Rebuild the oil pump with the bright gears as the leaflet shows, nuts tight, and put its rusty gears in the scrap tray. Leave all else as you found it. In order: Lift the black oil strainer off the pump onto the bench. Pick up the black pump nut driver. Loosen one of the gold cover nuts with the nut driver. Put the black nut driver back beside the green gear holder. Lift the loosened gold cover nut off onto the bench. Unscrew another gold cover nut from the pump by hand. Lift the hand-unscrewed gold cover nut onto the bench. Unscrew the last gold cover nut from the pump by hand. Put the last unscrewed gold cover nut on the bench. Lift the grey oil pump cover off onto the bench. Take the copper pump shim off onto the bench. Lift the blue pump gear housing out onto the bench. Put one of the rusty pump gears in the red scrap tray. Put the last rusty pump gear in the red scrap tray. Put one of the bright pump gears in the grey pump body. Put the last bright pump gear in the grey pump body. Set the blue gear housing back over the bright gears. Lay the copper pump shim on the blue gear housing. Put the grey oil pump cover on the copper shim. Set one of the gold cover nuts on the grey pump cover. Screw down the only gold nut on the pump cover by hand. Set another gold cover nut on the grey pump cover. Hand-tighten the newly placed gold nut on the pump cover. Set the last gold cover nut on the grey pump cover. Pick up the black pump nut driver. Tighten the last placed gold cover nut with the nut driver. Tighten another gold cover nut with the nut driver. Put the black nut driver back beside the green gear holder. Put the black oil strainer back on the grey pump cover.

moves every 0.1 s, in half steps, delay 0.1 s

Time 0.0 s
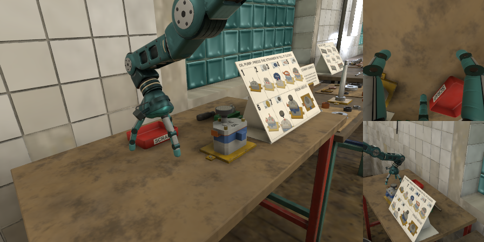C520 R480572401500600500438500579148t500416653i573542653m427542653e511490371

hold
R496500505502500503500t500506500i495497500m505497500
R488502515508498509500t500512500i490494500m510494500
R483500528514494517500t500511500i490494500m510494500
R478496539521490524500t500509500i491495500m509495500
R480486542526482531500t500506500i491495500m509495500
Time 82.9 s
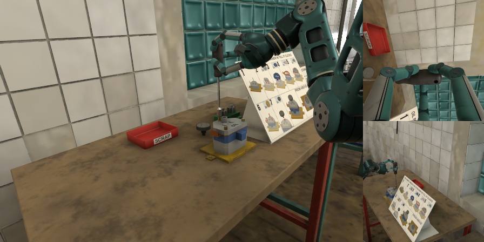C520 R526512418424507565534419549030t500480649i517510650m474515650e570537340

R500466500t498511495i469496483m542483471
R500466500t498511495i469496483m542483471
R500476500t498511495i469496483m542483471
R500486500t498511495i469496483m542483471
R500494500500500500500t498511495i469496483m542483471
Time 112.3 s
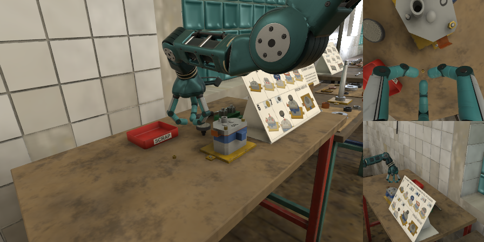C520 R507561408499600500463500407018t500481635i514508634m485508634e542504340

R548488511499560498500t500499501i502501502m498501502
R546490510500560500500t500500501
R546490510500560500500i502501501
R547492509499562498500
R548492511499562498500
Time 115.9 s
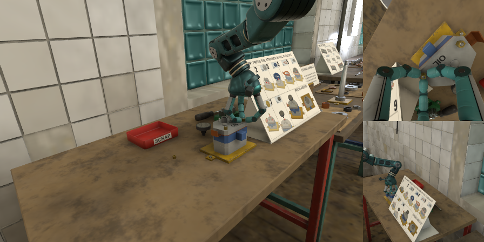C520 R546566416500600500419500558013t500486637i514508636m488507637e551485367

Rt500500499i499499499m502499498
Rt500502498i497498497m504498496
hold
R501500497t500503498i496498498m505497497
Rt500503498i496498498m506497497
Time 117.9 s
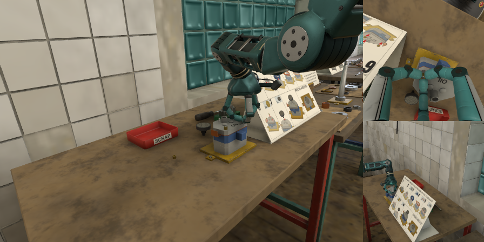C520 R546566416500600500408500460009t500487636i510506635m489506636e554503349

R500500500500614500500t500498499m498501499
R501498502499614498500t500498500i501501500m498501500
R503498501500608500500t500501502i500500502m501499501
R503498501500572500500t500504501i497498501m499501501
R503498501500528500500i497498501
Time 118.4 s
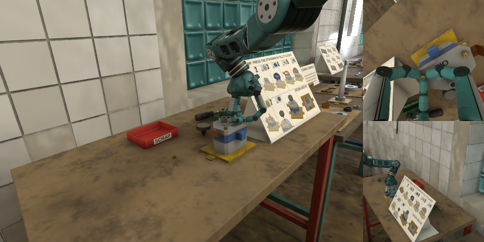C520 R546566416500600501415500553012t500485636i513507636m488507636e551486366

R500500500500470500500t500501499i498499499m502499499
R498500501500424500500t500503497i495497496m507496496
R499500498500398500500m508496496
R500500500500388500500t500504498i495497496m507496496
R500498500500384500500t500504498i494497496
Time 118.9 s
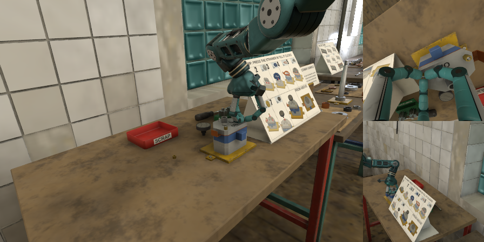C520 R546566416499600500400499509006t500488635i510506635m490506635e552498355

R502498499502384499500
R502498499502416499500t500502499i497498498m503498498
R502498499502460499500t500499500i499500500m501500500
R500500500500520500500i501500500m500500499
R500500500500574500500t500498499i502501499m499501499
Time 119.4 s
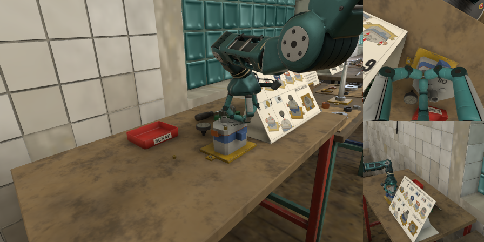C520 R546566416500600500417500444007t500488636i510506636m489506636e555506346

R500500500500608500500t500498499i502501499m498501499
R500500500500616500500t500498500i502501500
R500500500500614500500t500498500m498501500
R500498500500612500500t500499502i501501502m499501502
R503498501499584498500t500504501i497499501m503498501
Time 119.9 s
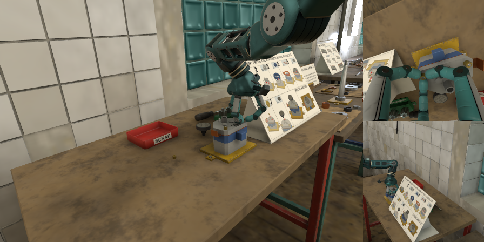C520 R546566416500600501405499532013t500485635i512507635m487507635e551490363

R503496501499544498500m503498501
R502498499498486501500t500501500i499500500m501499500
R499500498498432501500t500502498i496497497m504498497
R499500498500400500500t500505496i492495494m507496494
R499500498502388499500t500506495i491495493m509495493
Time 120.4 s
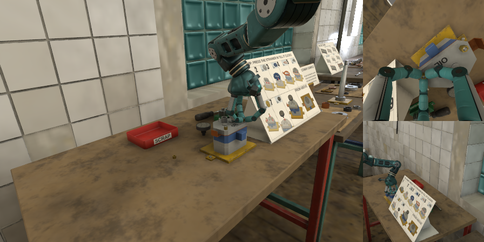C520 R546566416500600499405500532007t500488636i510506636m489506636e551493360

R500500500502384499500t500506496
R502500499500384500500
R502498499502408499500t500503498i496498497m504498497
R502498499503450501500t500499500i499500500m501500500
R500500500501508502500i501500500m499500500
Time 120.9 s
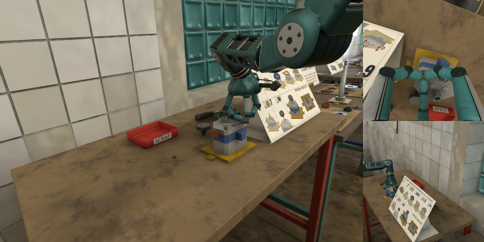C520 R546566416500600500416500445006t500489635i509505635m490506635e556506345

R500500500501564502500t500498500i502501500m499501500
R500500500500602500500t500498500i502501500m498501500
R498500501500614500500t500497500i502501500
R498500501499616498500i502501500m498501499
R501498502499612498500t500499500
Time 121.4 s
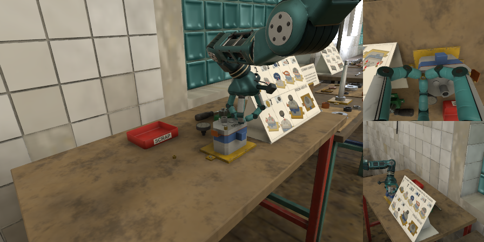C520 R546566416499600500400499509012t500485635i512507636m487507636e551495358

R503498501499592498500t500504501i498499501m503498501
R502498499500552500500t500502500i498499500m502499500
R502498499498498501500t500504498i494497497m506497497
R500500500498442501500t500507495i490494493m509495493
R500500500500404500500t500506497i491495494m508495495
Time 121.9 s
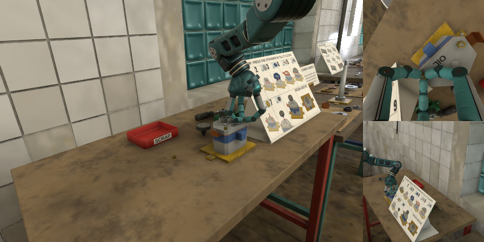C520 R546566416500600500414500551007t500488635i510506636m490506635e551488364

R501500497502390499500
R501498497502386499500t500505497i491495493m508496495
R501500497500384500500
R502500499500400500500t500503498i495497496m505497497
R502500499502440499500t500501500i499499500m501499500
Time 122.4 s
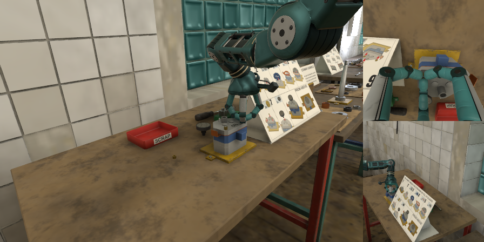C520 R546566416500600499409500458005t500489635i509505635m490506635e555505346

R500500500502494499500t500499500i501500500m499500500
R499502498501554502500t500498500i501501500m499501500
R499502498501596502500t500498499i502501499m498501499
R500500500500614500500t500498500i502501500
R499500503500614500500t500498500i502501500m498501500
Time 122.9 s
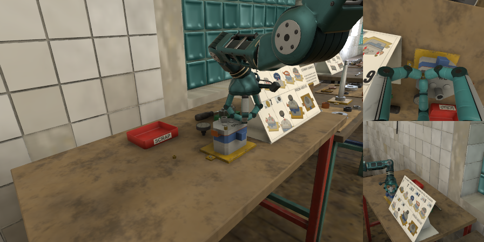C520 R546566415500600500401500486010t500486635i511506635m488507635e552499354

R501498502500612500500m499501500
R503498501500598500500t500503502i498499501m502499502
R502496499497560499500t500504501
R500498500497510499500m503498501
R500500500500452500500t500501499i498499498m502499498
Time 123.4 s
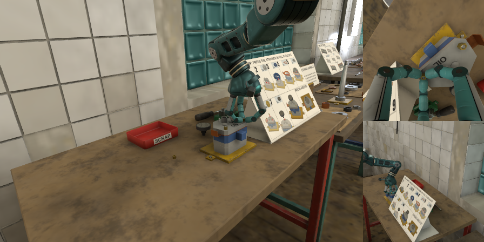C520 R546566416500600500418500558009t500488637i511506637m488507637e551485367

R500500500501412502500t500503497i494497495m505497495
R499500498500390500500t500506495i491495493m508495493
R500500500502384499500
R500498500502384499500
R502498499502394499500t500504497i495497496m505497496
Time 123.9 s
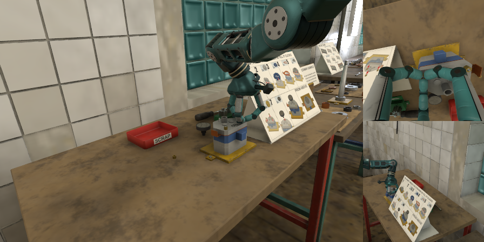C520 R546566416499600499402499480005t500489635i509505635m490506635e553502350

R502498499502432499500t500501499i498499499m502499499
R500498500502482499500t500499500i501500500m499500500
R500500500500544500500t500498500i501501500m499501500
R499500498501590502500t500498500i502501500m498501500
R500500500500612500500t500497500i502501500
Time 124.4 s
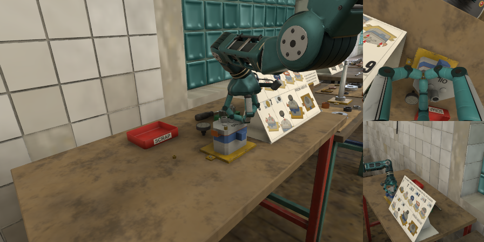C520 R546566416500600500408500462009t500487636i510506636m488507635e553503349

R500500500500616500500m498501500
R501498502499614498500
R501498502500606500500t500502501i498499501m502499501
R503496501500568500500t500504501m503498501
R502498499498528501500t500504501
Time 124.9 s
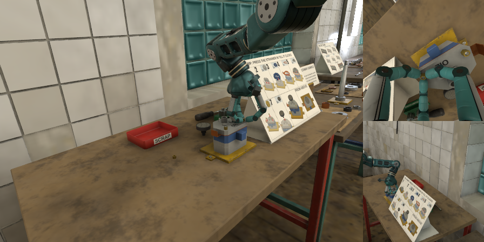C520 R546566416500600501416500554011t500486636i511506636m487507636e551486366

R501500497498506501500t500501499i498499498m501499498
Rt500502497i495497496m504498496
Rt500503496i493496494m506497495
hold
R500498500500492500500t500504499i494496496m507496496
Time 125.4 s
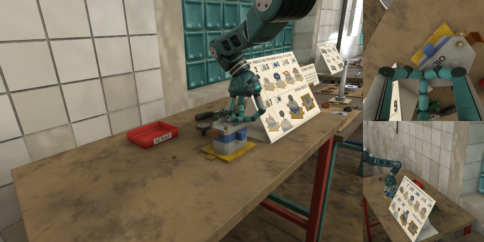C520 R546566416500600500419500559006t500489635i509505635m489506635e551485367

R501498502500456500500t500504499
R500498500500418500500t500504498i493496495m507496495
R500500500502394499500
R500500500502386499500t500504497i492495494m507496495
R500500500500384500500
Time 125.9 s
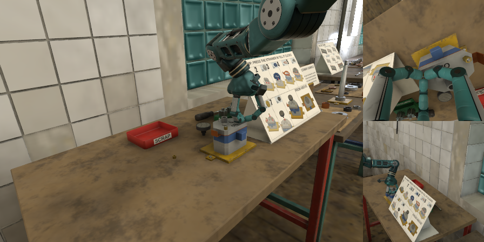C520 R546566416500600500400500505005t500489635i509505636m490506635e552499354

R500500500500388500500i493496496m506497496
R500498500502424499500t500501499i497498498m502499498
R500498500502472499500t500499500i501500500m499500500
R499500498500534500500
R499502498500582500500t500498500i502501500m499501500
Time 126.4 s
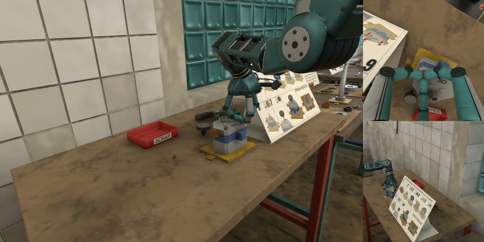C520 R546566416500600500416500446008t500488636i510506636m489507636e555505346

R498500501500610500500t500498500i502501500m498501500
R500500500500616500500t500497500i503502500
R500498500500614500500m498501499
R503498501498608501500t500501500i499499500m501499500
R503498501497578499500t500501500i499500500m501500500
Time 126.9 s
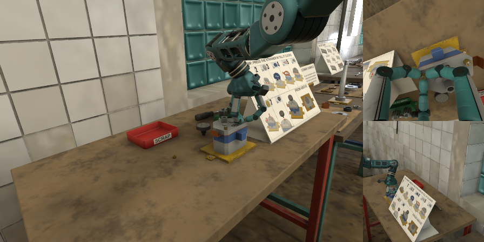C520 R546566416500600501407499536014t500484636i513507636m487508635e551489363

Rt500503499i496498498m504498499
R500500500500474500500t500503501i498499501m502499501
R499500498501424502500t500501500i498499499m501499499
R499500496500394500500t500503498i495497496m504498497
R501500497500386500500t500505496i492495493m507496494
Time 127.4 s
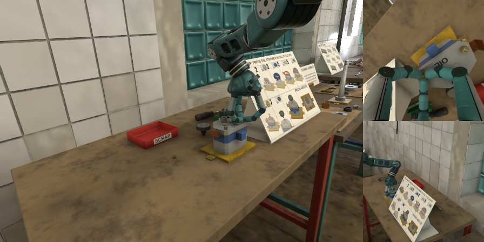C520 R546566416499600500404499529008t500487636i510506636m489506636e551494359

R500500500502384499500t500506496i492495494m508495494
R502498499502384499500i493496496
R503498501502414499500t500502498i497498498m503498498
R500498500502460499500t500499500i500500499m499500500
R500500500502520499500i501501500
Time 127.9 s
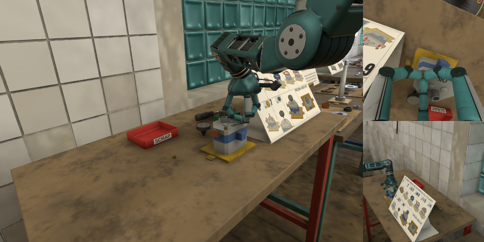C520 R546566416500600499417499445006t500488635i509505635m490506635e555506345

R500500500502574499500t500498500i502501500m498501500
R499500503500606500500t500498500i502501500m498501500
R499500503500616500500t500498500
R500498500500614500500
R502498499500612500500t500500501i501501502m499500501
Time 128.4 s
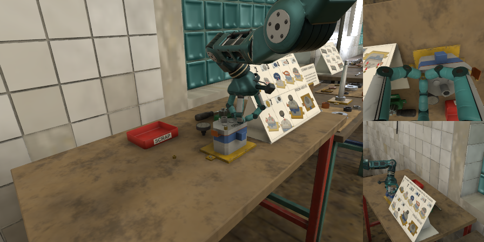C520 R546566416500600500401500513012t500485635i511507635m487507635e551494359

R503498501500584500500t500504501i498499502m503498501
R503498501499544498500
R502498499498486501500t500501500i499500500m501500500
R500498500498434501500t500502498i496498497m503498497
R499500498500400500500t500504497i494496495m505497496
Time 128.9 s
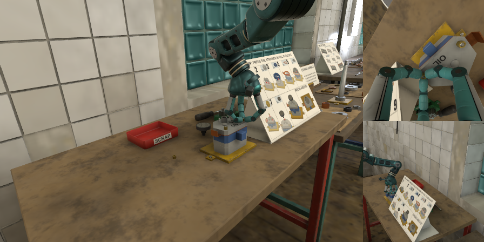C520 R546566416499600500412500548009t500487636i511506637m489507636e551490363

R499500498502386499500t500505496i492495494m507496495
R501500497502384499500t500506496i492495494m507496495
R502500499500384500500t500506496i492495494m508496495
R502498499500408500500t500503498i496498497m504498497
R502498499502450499500t500499500i500500501m501500500
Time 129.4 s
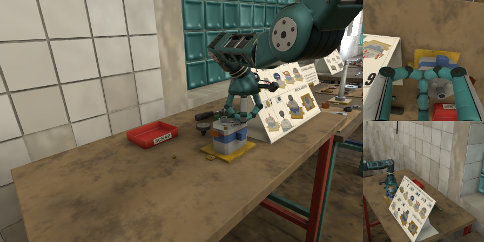C520 R546566416500600499411499454006t500489635i509505636m490506635e555505346

R500500500502508499500i501501500m499500500
R500500500501564502500t500498500i502501500m499501500
R500500500501602502500t500498500i502501499m498501499
R500500500500616500500t500497500i502501500
R498500501499616498500i502501500m498501499
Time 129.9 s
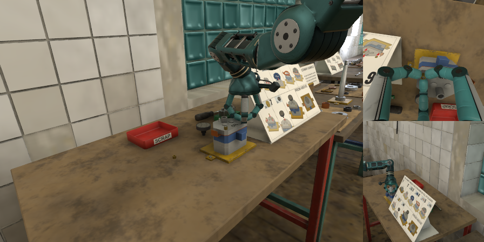C520 R546566416500600501401500489011t500486636i511506636m488507635e552498354

R501498502498612501500t500499500
R503498501500590500500t500505501i497498501m503499502
R502498499500552500500t500505501m502499502
R502498499500498500500m503498501
R500500500498442501500t500500499i499499498m501499499
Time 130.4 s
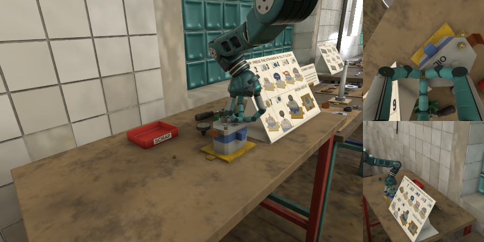C520 R546566416500600500418500558008t500488637i510506637m488507637e551486366

R498500501500404500500t500502497i495497495m504498496
R500500500500388500500t500503497i494496495m505497496
R500500500502386499500t500505496i494496495m505497496
R500498500502384499500t500506496i492495494m507496495
R502498499502400499500t500504498i495497497m504498498
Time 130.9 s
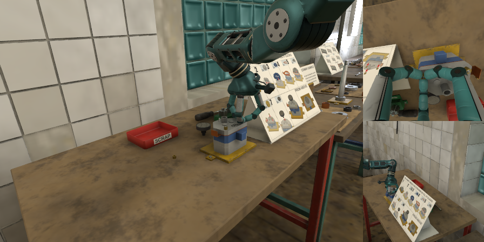C520 R546566416500600500403500476006t500489635i509505636m490506635e554503349

R502498499500442500500t500501500i499499500m501500500
R500498500500496500500t500499500i501500500m499500500
R499500498500556500500t500498500i501501500m499501500
R499500498500596500500t500497499i502501499m498501499
R500500500500614500500t500497499i503501499m498501499
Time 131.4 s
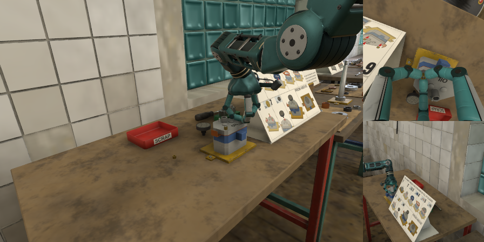C520 R546566416500600500406500466009t500487636i510506636m488507636e553502350

R501500502500616500500t500497500
R501498502499616498500t500499500i502501500
R502498499499600498500t500504501i497498501m503498501
R502496499499558498500i497498501m503499502
R502500499498506501500t500504501
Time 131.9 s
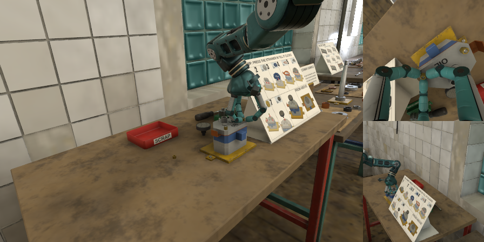C520 R546566416500600500417500555011t500486636i512507636m488507636e551485367

R500500500498448501500t500500499i500500499m500500499
R499500498500408500500t500502497i496498496m503498496
R499500498500390500500t500505496i493496494m507496494
R500500500500384500500t500506496i491495494m508495494
R500498500501384502500t500507496m508495495
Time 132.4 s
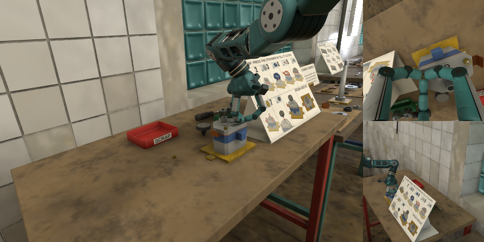C520 R546566416500600499400500499006t500488635i509505635m490506635e552499353

R502498499503396501500t500504498i495497497m505497497
R502498499502436499500t500501499i499499499m501499499
R500500500502490499500t500499500i500500499m500500499
R500500500500550500500t500498500i501501500m499500500
R500500500500592500500i502501499m499501499
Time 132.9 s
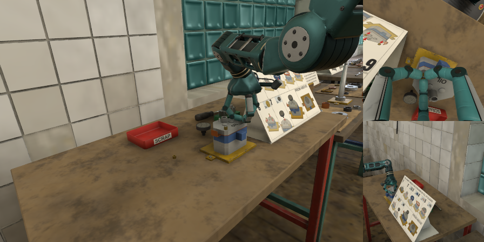C520 R546566416500600500414500449008t500488636i510506635m489506635e555505347

R498500501500614500500t500498500i502501500m498501500
R500500500500616500500i502501500
R501498502499616498500t500498499m499501500
R503498501499602498500t500500501i498499501m502499501
R502496499499562498500t500500501m503498501
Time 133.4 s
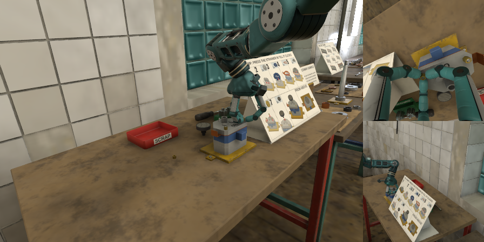C520 R546566416500600500409500543013t500485635i512507635m487508635e551487365

R502498496500524500500t500499501
Rt500502499i499499499m501499499
Rt500504497i496498496m504498496
R500500500t500507496i492496494m508496493
Rt500507496i492495494m509495493
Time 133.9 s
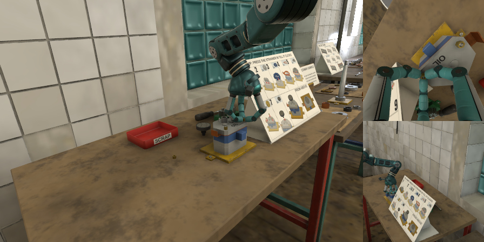C520 R546565416500600500419500558008t500487635i510506635m489506636e551485367

Ri492495494m509495493
R500500500500486500500t500502499i495497497m506497496
R500500500500446500500
R500500500500408500500
R500500500500388500500i494497496
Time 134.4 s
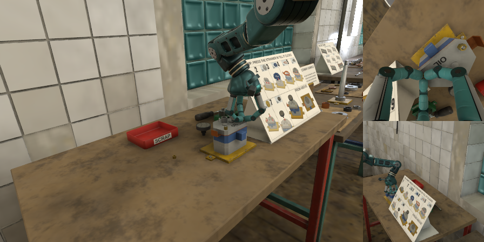C520 R546566416500600500407500537006t500489634i509505635m490506635e551492360

R500500500500384500500t500503498i493496495m507496495
R500500500500384500500t500504498i492496495m508496495
R500500500502398499500t500503499i495497497m505497497
R500500500502436499500t500501500i499499499m501499499
R500500500500488500500t500499500i501500500m499500500
